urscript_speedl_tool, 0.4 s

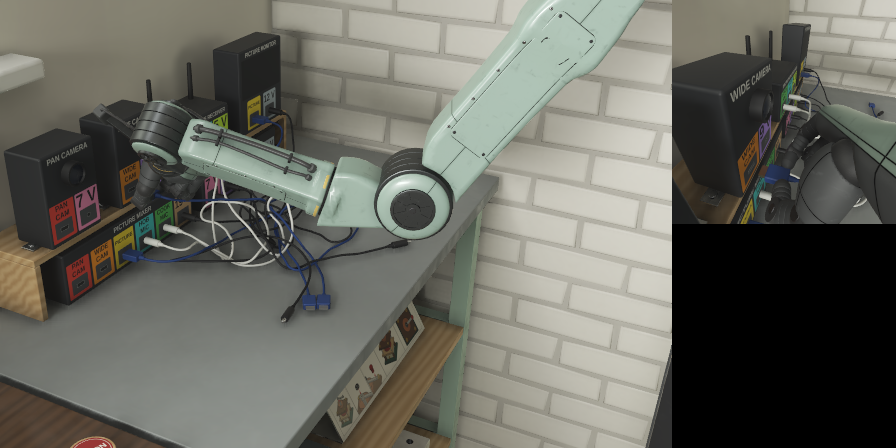R -280 583 1204, -45 85 27, 47 -3 88, 7, tips 23 38 128, 25 72 131, 8 55 75, -14 52 66. Base. Camera 707, 1 46 89, 100 -2 0

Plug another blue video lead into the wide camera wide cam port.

speedl(in_tool([0.025, -0.002, 0.016, 0.02, -0.02, -0.02]), a=5)
rq_move(255)
set_thumb([0.000, 0.007, -0.003])
set_index([-0.001, -0.005, -0.003])
set_middle([0.000, 0.000, 0.000])
set_ring([0.000, 0.000, 0.000])
set_base([0.000, 0.000, 0.000])
